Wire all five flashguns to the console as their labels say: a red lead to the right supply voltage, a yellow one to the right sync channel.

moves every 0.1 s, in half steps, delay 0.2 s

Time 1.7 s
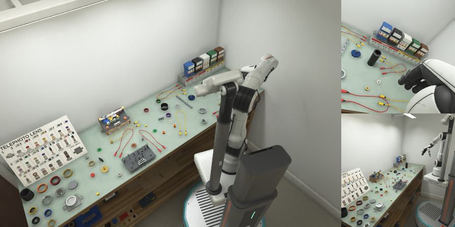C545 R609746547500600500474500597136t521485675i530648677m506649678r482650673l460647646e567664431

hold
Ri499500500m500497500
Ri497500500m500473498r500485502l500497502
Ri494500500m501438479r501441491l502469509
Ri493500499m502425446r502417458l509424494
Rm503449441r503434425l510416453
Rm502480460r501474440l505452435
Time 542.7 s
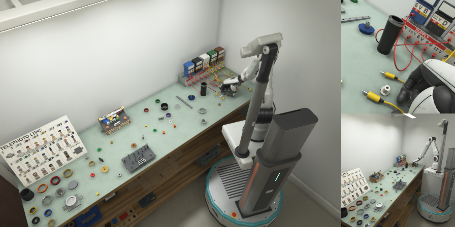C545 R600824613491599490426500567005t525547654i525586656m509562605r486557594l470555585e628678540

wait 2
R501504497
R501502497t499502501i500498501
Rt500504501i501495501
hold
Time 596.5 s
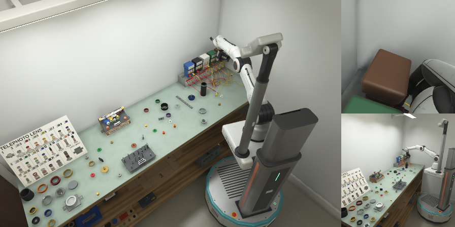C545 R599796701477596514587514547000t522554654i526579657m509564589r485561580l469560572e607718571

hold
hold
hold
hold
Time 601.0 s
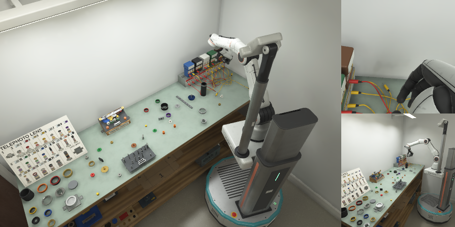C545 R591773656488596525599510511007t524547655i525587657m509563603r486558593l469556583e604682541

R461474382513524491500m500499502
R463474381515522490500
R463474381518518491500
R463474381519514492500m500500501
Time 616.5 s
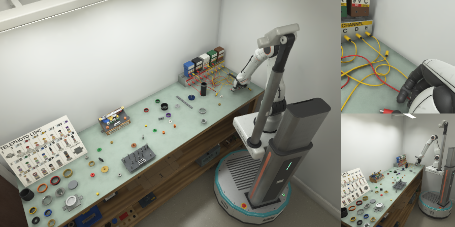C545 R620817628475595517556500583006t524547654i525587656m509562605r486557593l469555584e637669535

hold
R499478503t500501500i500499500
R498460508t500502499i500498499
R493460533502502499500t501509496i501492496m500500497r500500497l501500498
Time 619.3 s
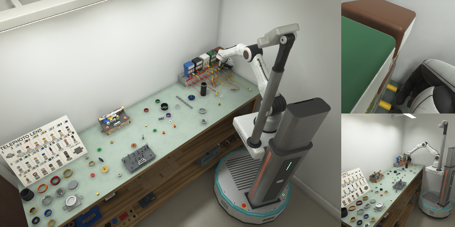C545 R603817697479596520581505559000t524550654i525583657m509562605r486557594l469555585e622702577

R501502497
hold
hold
Rt500502500i500497500
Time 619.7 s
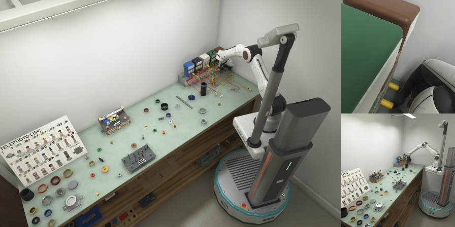C545 R603818697479596521581505559000t524551654i526582657m509562605r486557594l469555585e621703577

Rt500505500i501495500
Ri501495500
Rt500504500i501495500
R502498499t500499500i500495500
R501498502t500503498i500496497
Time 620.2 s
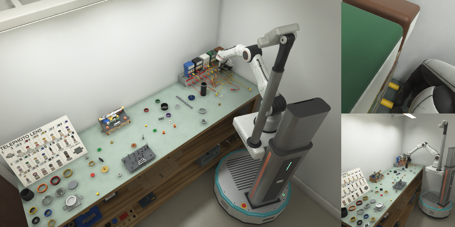C545 R603818697479596521581505559000t524555655i527577657m509561605r486557594l469555585e621703577

R498498504t501504498i501496497m500500498r500500498l501500498
R496498505t501505498m500500497r500501497
R494496506l501501497
R493496507m500500498r500500498
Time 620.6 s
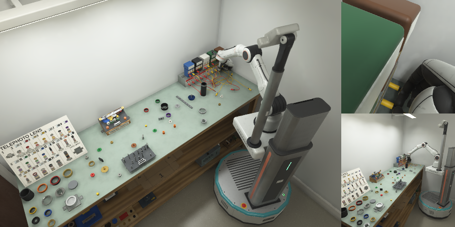C545 R603818698479596520581505558000t523555654i527576656m509562603r486557592l470555583e621703577

R493496507
R491496508
hold
R491494508
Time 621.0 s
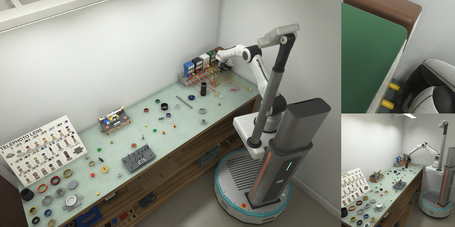C545 R603818698479596520581506558000t523555654i527576656m509562601r486557590l470556581e621704578

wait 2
R495496503
R497496499
R501496497t502502499i500499499m500500501l500500501
R502498496t501498500i499503500m500500503r500500502l500499502
R502498496t501496500i499506500r500500503l500500503
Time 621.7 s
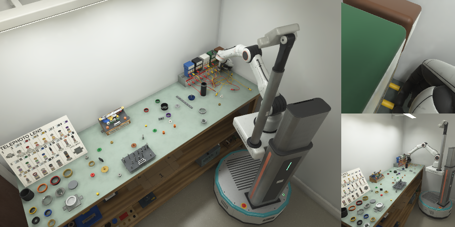C545 R603818698479596521581505558000t524556654i527576656m509562601r486557590l470556581e621703577

R502494496t500495501i499506501m499500503l500500502
R508480490r500500502
R515464483500504500500t500499500
R523454473500520500500
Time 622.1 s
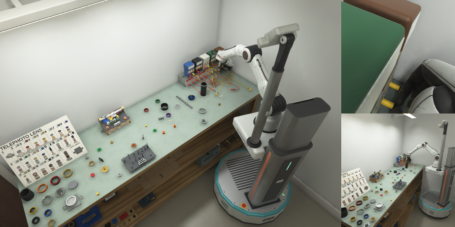C545 R603817697479596521581505559000t524551655i526582657m509562605r486557593l470556584e622701576

R526456466499540498500t500498500i499502500
R526470464498554497500t500496500i499504500
R529486464497562495500
R531498467497566495500
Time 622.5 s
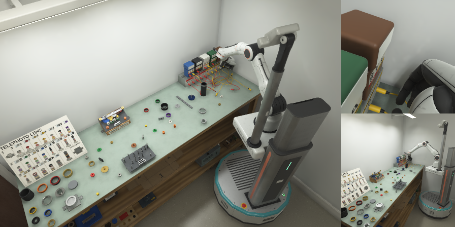C545 R608809692484596525591505541001t524550655i525583657m509562606r486557594l470556584e621697573

R530504469498566497500i500501500
R528508470499566496500
R530512469501566494500i501500500
R531520470502562496500
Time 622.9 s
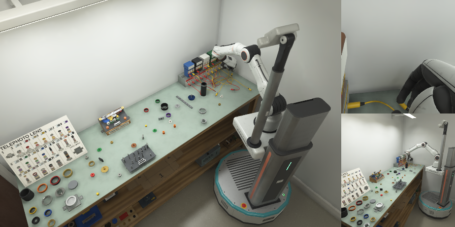C545 R616808684502596528599502486005t524547655i525586657m509562606r486557594l470556584e617706578

R532524472502554496500
R523532480501532497500i499500500
R512534490
R506524494
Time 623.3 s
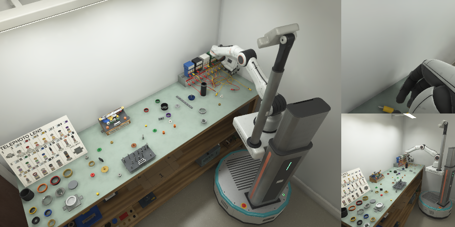C545 R622813679514595528588501452005t524547655i526586657m508562606r486557594l470556584e616716583

hold
hold
hold
R509516506
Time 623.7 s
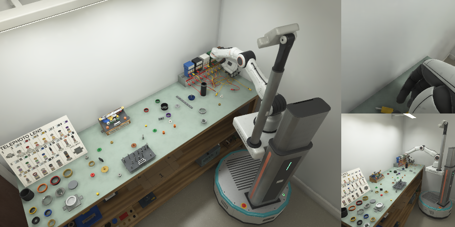C545 R623817678515595527587500450005t524547655i525586657m508562605r486557594l470556584e616717584

R513532513
R510534512
R507522507
R512510500
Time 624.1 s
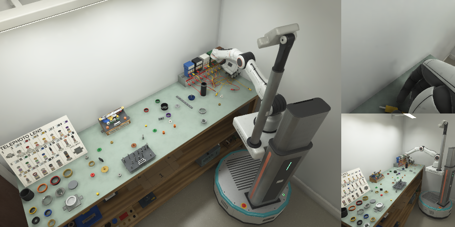C545 R625823680515595527587500450005t524547655i525586657m508562605r486557594l470556584e617722586

R518504495
R522502493
R519502492
R513502494i499501500
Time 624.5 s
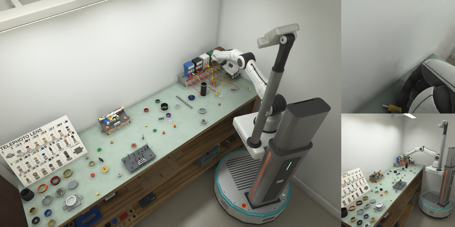C545 R628823680515595527587501450005t524547654i525586656m508562605r486557594l470556584e618721586

R507504496i499502500
hold
Rt500500501
hold
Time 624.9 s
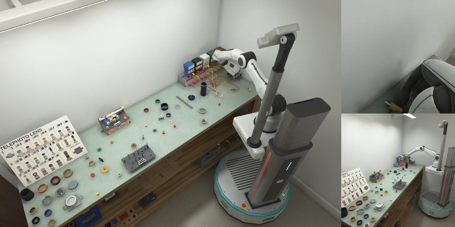C545 R629823680515595527587501450006t525547654i525587656m508562605r486557594l470556584e618720586

Ri500501501
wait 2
Rt500502501i500498501
R503502498t500504500i500496500
Ri500495500
R503502498t499504500i500495500
Ri500495500
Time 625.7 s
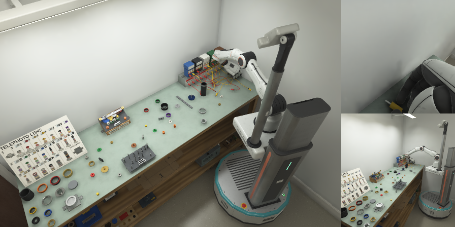C545 R629823680515595527587501450001t525550654i526583656m508561605r486557594l470556584e618720586

Rt500498500i501495500
Rt500500499i500498499
Rt501506498i501494497m500501497r499500497l500500498
Rt501511496i501491495m500500495r500500496l501500496
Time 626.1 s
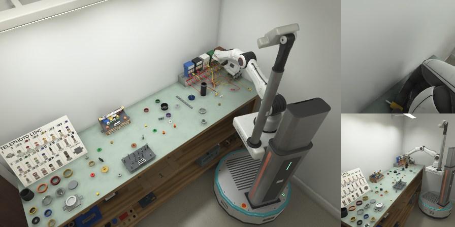C545 R629823680515595527587500450000t525550654i526580657m509561605r486557594l470556584e619720586

Rt501511496i502490495r500500496l501501496
R502502496m500500495r500500496l501501496
Rt501510496m500500496r500500496l501501497
Rm500500496r500501496l500501497
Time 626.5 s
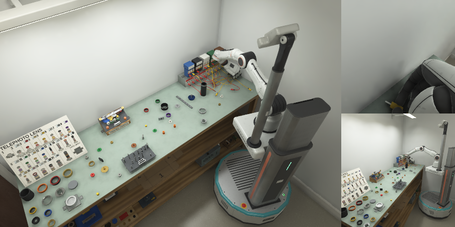C545 R629824680515595527587500450000t525553653i526578656m509562599r486557589l470557579e618720586

Rm500500496r500501496l500501497
Ri501490495m500500496r499501496l500501497
Rm500500496r499501496l500501497
Rm500501496l500501497
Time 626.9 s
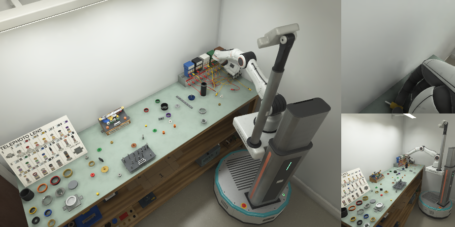C545 R629824680515595527587500450000t525553653i526578656m509562593r486558583l470558575e618720586

R502498499r500502498
R501480497m500502498
R499458498501498497500t501509497i501492496r500502499
R490440499502478489500t501508497i501493497r499502499
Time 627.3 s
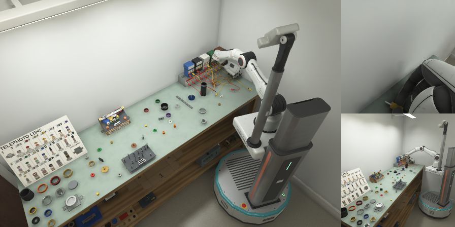C545 R629822679515595527587500450000t524553654i526578656m509563590r486560580l469559572e619719585

R480436499502456482500t501507497
R474440498501444476500t502505498i501494497
R474446500501438473500t502507498i501493497
R473450503501436473500t502508497i502492496
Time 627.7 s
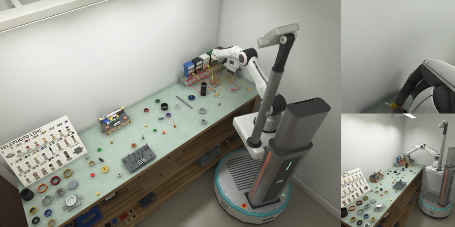C545 R626809680518593532597489476000t524553654i526579657m509564589r485561580l469559572e616707578

R473450506501436476500t502509496i502491495
R473450513501436476500t502510495i502490494
R475452524500438478500t502511495
R478464539502444482500i502489494
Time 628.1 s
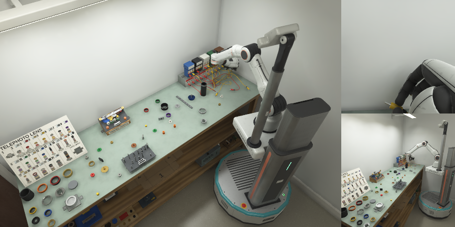C545 R618797683517589542590469530000t524553654i526578656m509564589r485561580l469559572e616693567

R484480549502452484500
R495504544502474492500
R502520532502492499500
R505516518
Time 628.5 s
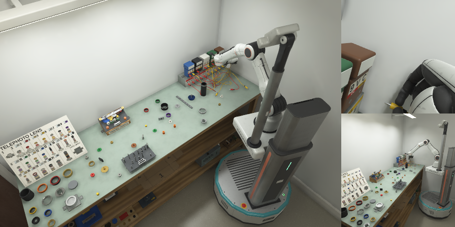C545 R615795692513588546575461554000t524553654i527578656m509564589r485561580l469559572e619691566

hold
Rt502509496i501491496
R502498499t501506498i500495498
Rt501505498
